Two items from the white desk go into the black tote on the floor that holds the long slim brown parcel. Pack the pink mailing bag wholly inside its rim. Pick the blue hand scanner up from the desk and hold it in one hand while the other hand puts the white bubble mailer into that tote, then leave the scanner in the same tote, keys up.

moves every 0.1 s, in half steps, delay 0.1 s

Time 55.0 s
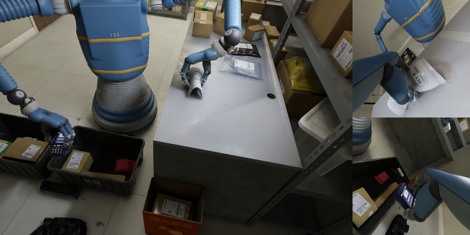C547 R351758429504591460600499508066t527527698i537620700m507619700r478613694e260619502 L537683487490596474596503474043t527472698i536400699m507407700r478407694e578585591

Lm500505500r500505500
Lm500504500r500504500
L503504503i500506500m500504500r500504500
L504490502t500496500m500504499
L504472502i500506499m500504499r500503500
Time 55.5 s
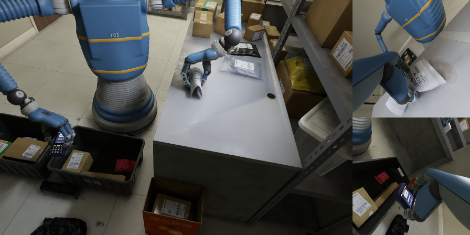C547 R351758429504591460600499508066t527527698i537620700m507619700r478613694e260619502 L537683487489596474596504474039t527472698i537402701m507412700r478414694e578585590

L501440502t500495500i500506499m500504499r500503500
R498494501 L492410499499498498500t500495500m500504500r500503500
L469400492498492501500t500495500i500504500m500504500r500503500
L445408482498484504500t500495500i500504500m500504500
L414438469498476507500t499494500i500504500
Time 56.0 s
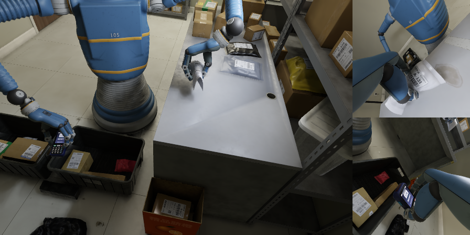C547 R351757429504591460600499508066t527527698i537620700m507619700r478613694e260619502 L535669486490596473597503477030t527469698i537408700m507417700r478419694e577581593

L395466462498472510500t499494499i500505499m500503499
L380488456496468511500t500494499i500505499
L376496454495466512500t500494499
L374496456493466514500t500495500
L374496456492466515500i500503499
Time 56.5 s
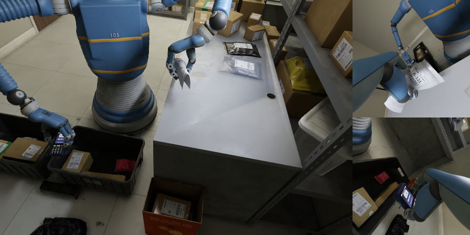C547 R351758428504591460600499508066t527527698i537620700m507619700r478613694e260619502 L511663476492595470600509500022t527464698i537413700m507420700r478419694e573573592

L376498454492466515500
L376498454492466515500t500496500i500504500
L377502456492466515500
Rt500518498m500492498 L375508457492466515500t500495500i500504499
L377518459493466514500i500504499
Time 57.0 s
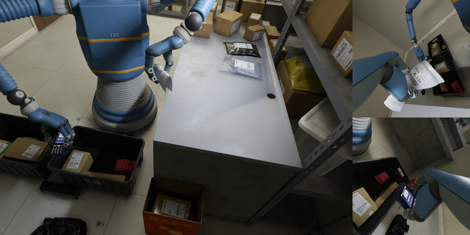C547 R351758429504591460600499508066t527527698i537620700m507619700r478613694e260619502 L484663466493594465595517526019t527462698i537414701m507420699r478419694e565565584

L378530460496464514500
L382546465498464513500t500496499i500503499
L387562468499464511500i500504499
L397580476502466509500
L408592479504466507500
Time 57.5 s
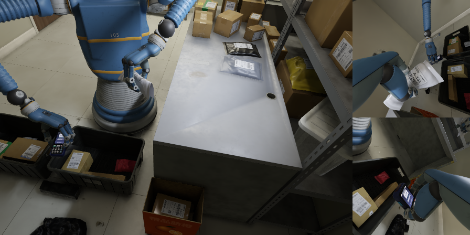C547 R351758429504591460600499508066t527527698i537619700m507619700r478613694e260619502 L458673457496593464583523551015t527459698i537417700m507420699r478419694e548555567

L420604487507468505500e406528386
L434612491508470503500e413544390
L446620499510474502500e419556395
L456626501510476502500e423566400
L463628506511476501500e429574406
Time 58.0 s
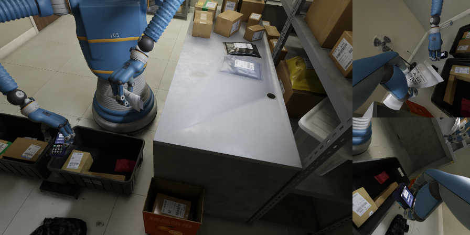C547 R351758429504591460600499508066t527527698i537619700m507619700r478613694e260619502 L443697454502596471568520571015t527459698i537418700m507420699r478419694e526558544

L467628505511476501500e428582411
L468628506513478499500e428586417
L468628506513478499500
L468630506513478499500
L468630506511478501500
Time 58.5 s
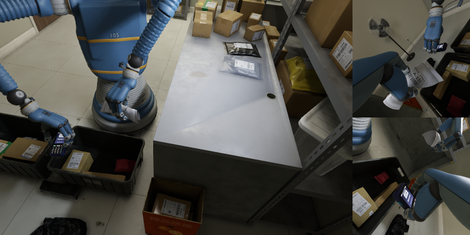C547 R351758429504591460600499508066t527527698i537619700m507619700r478613694e260619502 L436725455506598482554512584015t527459698i537418700m507420699r478419694e510573527

L468630506510478499500e426606440
L468628506511478498500e427608447
L468628506513476499500e425608454
L468628506513476499500e425614459
L470630505511478501500e426614466
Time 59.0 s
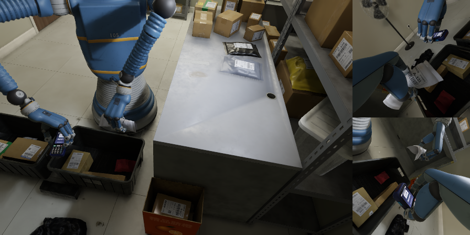C547 R351758428504591460600499508066t527527698i537619700m507619700r478613694e260619502 L429754456509599494538502593015t527459698i537418700m507420699r478419694e494593514

L470630505510478499500e427616474
L470628505510478499500e433620481
L473628505508480501500e461636486
L478630506507484499500e475644495
L483630504504486499500e493654504
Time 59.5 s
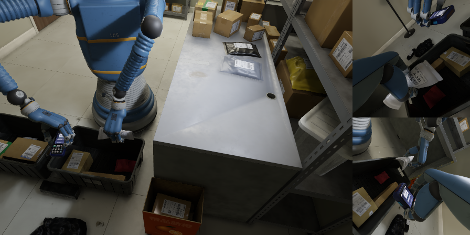C547 R351758429504591460600499508066t527527698i537619700m507619700r478613694e260619502 L422783458509599506522492597015t527459698i537418700m507420699r478419694e479617509

L485632505503490500500e501660513
L491632505e500658521
L498634504
L500634503
L500634503
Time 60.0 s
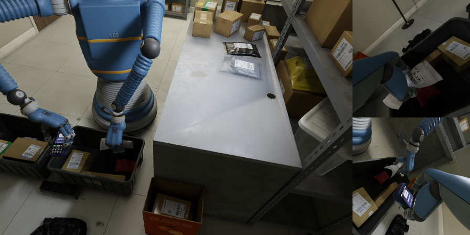C547 R351758429504591460600499508066t527527698i537619700m507619700r478613694e260619502 L420812458509599511517488598015t527459698i537418700m507420699r478419694e477648511

L500632503
L500628503e471652567
L500622503e473654579
L503606503494498500500e470640582
L505586503e462616578
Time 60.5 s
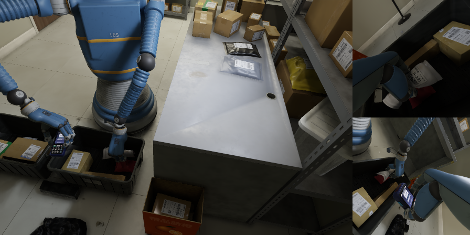C547 R351758429504591460600499508066t527527698i537619700m507619700r478613694e260619502 L420841458509599512517487598014t527459698i537418700m507420699r478419694e469677522

L504562502
L501546502
L501528502
L500514503
L501502502
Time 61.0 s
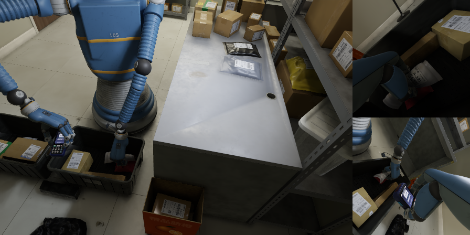C547 R351758429504591460600499508066t527527698i537619700m507619700r478613694e260619502 L420853458509599511516488598014t527459698i537418700m507420699r478419694e462695535

hold
hold
hold
hold
L501494504498500501500
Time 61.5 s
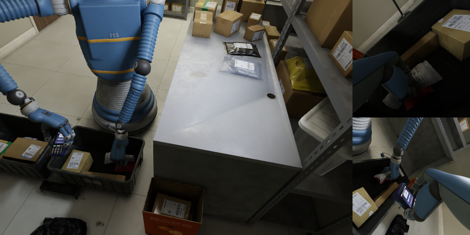C547 R351758429504591460600499508066t527527698i537619700m507619700r478613694e260619501 L420854458509599509516489598014t527459698i537418700m507420699r478419694e461696536

hold
hold
Li500501500m500499500
Lt499509503i500485504m499483505r498485503
Lt500527503i500451505m499455506r498451506
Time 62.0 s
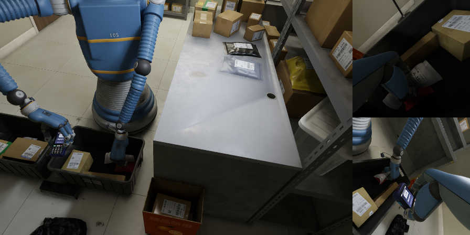C547 R351758428504591460600499508066t527527698i537619700m507619700r478613694e260619501 L420854458508599509516490598016t527460698i538416701m507419700r478418694e461696536

Lt500543501i499434501m500430501r499433502
Lt501542497i499449497m502446497r502439495
Lt500531494i499471494m502470495
Lt500511497i500484495m501485496
Lt500501500i500491497
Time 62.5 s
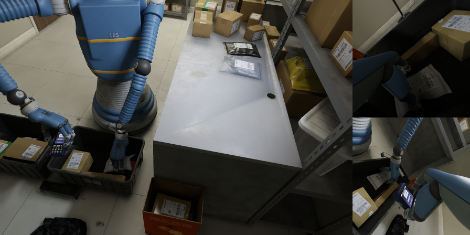C547 R351758429504591460600499508066t527527698i537619700m507619700r478613694e260619501 L420854458508599509516490598144t527515697i536346702m507344701r478339694e461696536

Lt500497501i501491497m500496499
hold
hold
hold
Li500493498
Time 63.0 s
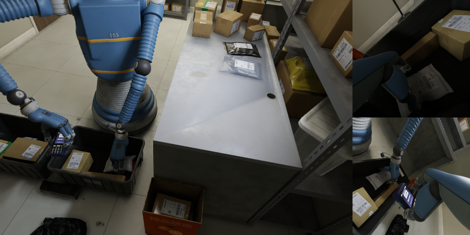C547 R351758429504591460600499508066t527527698i537619700m507619700r478613694e260619501 L420854458508599509516490598146t527512698i537343702m507338699r478337694e461696536

hold
hold
Li500498499
hold
Li500497499
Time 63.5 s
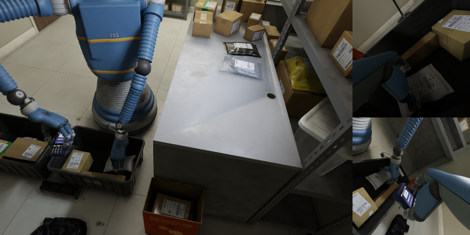C547 R351758429504591460600499508066t527527698i537619700m507619700r478613694e260619501 L420854458508599509516490598147t527512698i537342701m507338699r478337694e461696536

Li500493498
Li500493498
Li500496499
hold
hold
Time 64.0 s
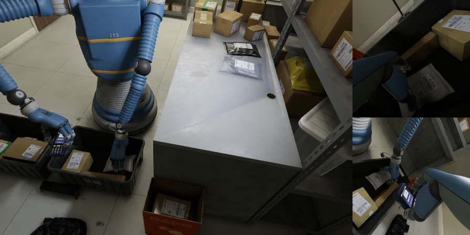C547 R351758429504591460600499508066t527527698i537619700m507619700r478613694e260619501 L420854458508599509516490598148t527512698i537338700m507338699r478337694e461696536

hold
R501506510498502501500 L501478504
R500520521497506500500 L501460504
R499544541494510500500 L503428503
R496562554493514498500 L504404505
R495578565492516499500 L504386505
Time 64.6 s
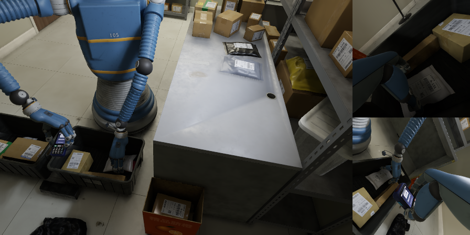C547 R351761431502591459600499505066t526527698i536619700m507619700r478613694e259621502 L420849458508599507516491598149t527512698i537338700m507338699r478337694e466690531

R495584571490516498500 L504380505
R496590572490518498500e478600535 L505378506e538384443
R494596572492516497500e490596528 L505374503e533382450
R497602564492516497500t499517498m501493498e508592512 L505370503e531380457
R499608557493512495500e518594506 L505368503504500499500
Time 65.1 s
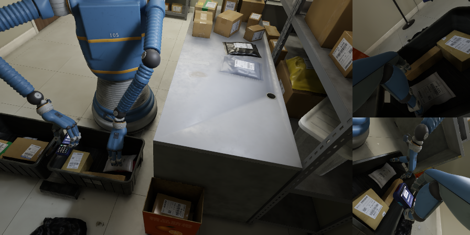C547 R349781444496588453600500491066t526527698i536619700m507619700r478613694e256638507 L419823458508600506516493599149t527512698i537338700m507338699r478337694e478665516

R501612544495508497500e527600503 L505368506498502501500
R499616533496506498500e532602504 L505368509490502506500
R501618520 L508378512479502510500
R501620513 L509394513472502514500
R502616506t501518497 L510410515466502516500
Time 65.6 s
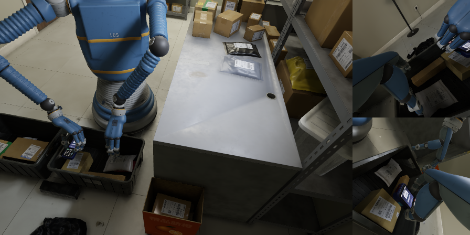C547 R349807453494587451599498484066t525527698i537619699m507619699r478613694e262658507 L420794458504600498516502599149t527512698i537338700m507338699r478337694e491642511

R501608504e549594508 L509420513463502519500e582514518
R501592504 L506426513463502519500e575524522
R501574504 L506432513465502517500e565530523
R501554504 L505442509471502515500
R500542503 L504456507478502511500
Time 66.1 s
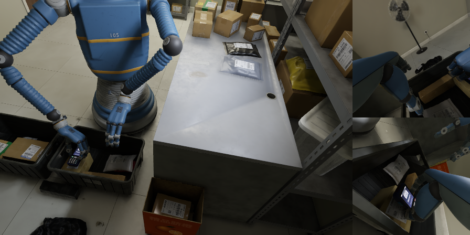C547 R349831453494587451599497484066t526527698i537619699m507619699r478613694e271676508 L420776459492595469516532593149t527512698i537338700m507338699r478337694e508644515

R500526503t502519498m500493498 L503474503
L501486502495500504500
hold
R498496501500500500500
hold
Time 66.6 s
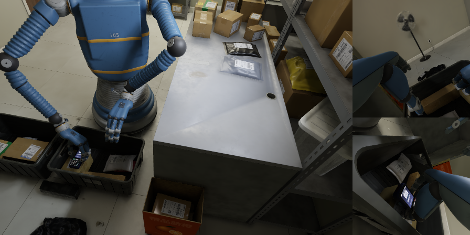C547 R349837453494587450599497484066t526527698i537619699m507619699r478613694e275681509 L421770459487591460514542590149t527512698i537338700m507338699r478337694e512646517

Rt501518497
R501494502
hold
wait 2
R501500502
R501504502
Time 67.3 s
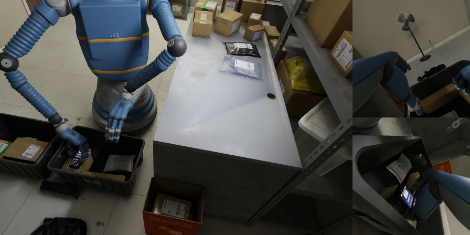C547 R349837453495587450599497484066t526527698i537619699m507619699r478613694e275681509 L421770459486591460514542590149t527512698i537338700m507338699r478337694e512646517

R501506502
R501506502
R500506500
R500494503
R500492503t502519497
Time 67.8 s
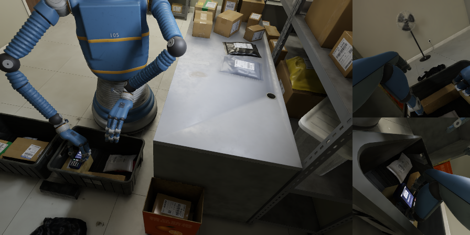C547 R349839453495587450599497484066t526527698i536619699m507618699r478613694e276682508 L421770459486591460514542590149t527512698i537338700m507338699r478337694e512646517

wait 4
R500496500t500511499i500494499m500496499
Rt500501500i500499500m500499500
Rt500499500i500501500m500501500r500502500
Rt500498500i500503500m500503500r500503500
Rt500497500i500504500m500504500r500504500
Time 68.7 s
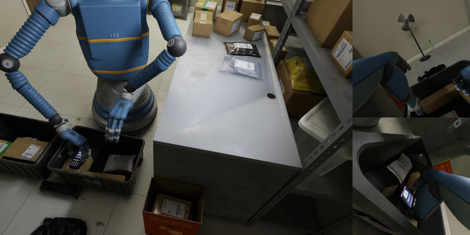C547 R349838453495587450599497484069t527525698i537620700m507619699r478614694e276682508 L421770459486591460514542590149t527512698i537338700m507338699r478337694e512646517

Rt500494500i500507500m500508500r500510500
Rt500490500i500511500m500512500r500517500
Rt500493500r500515500
Rt500497500
hold
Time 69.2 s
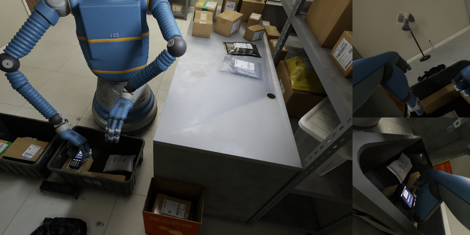C547 R349838453495587450599497484090t526516698i537632700m507632699r478632694e276682508 L421770459486591460514542590149t527512698i537338700m507338699r478337694e512646517

hold
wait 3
R501480502
R501462502
R501430502
R501406502e455438497
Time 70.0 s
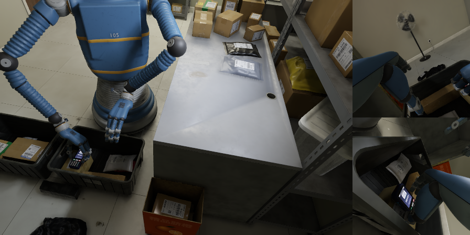C547 R349835453495587450599497484092t526516698i537633700m507633699r478634694e275680508 L421770459486591460514542590149t527512698i537338700m507338699r478337694e512646517

R502384499e445420498
R502374499500500500500e446416499
R503370500e449410499
R501368502e453410501
R503368500e456408504
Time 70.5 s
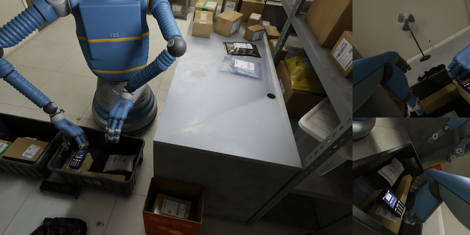C547 R349810453494586450599497484092t526516698i537633700m507633699r478634694e263663508 L421770459486591460514542590149t527512698i537338700m507338699r478337694e512646517

R502368499e458412510
R503374500e464414510
R502384499
R501408502
R500434500
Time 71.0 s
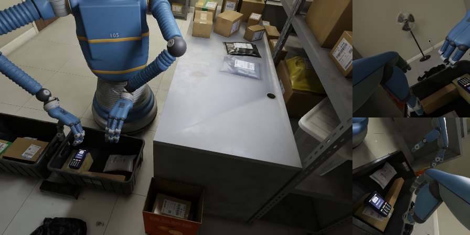C547 R349784454495586450599497484092t526516698i537633700m507633699r478634694e254643510 L421770459486591460514542590149t527512698i537338700m507338699r478337694e512646517

R501462502
hold
hold
hold
hold
